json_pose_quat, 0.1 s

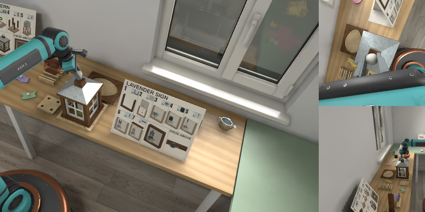R 557 -157 1049, 21 -26 -94, -89 -45 -8, 29. Base. Camera -251 -643 1953, 65 7 -76, 27 -95 15
{"arm": {"position": [0.557, -0.157, 1.049], "rotation": [0.055, 0.837, -0.520, 0.161], "gripper": 0.029}, "base": [0.000, 0.000, 0.000]}

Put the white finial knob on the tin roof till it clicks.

{"arm": {"position": [0.557, -0.158, 1.043], "gripper": 0.000}}
